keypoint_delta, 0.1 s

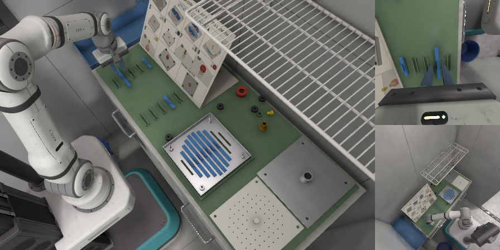R -328 790 649, 0 100 0, -80 0 -60, 22. Base. Camera 868, -8 89 45, 100 9 0

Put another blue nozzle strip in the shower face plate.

R496501505499500502499500502
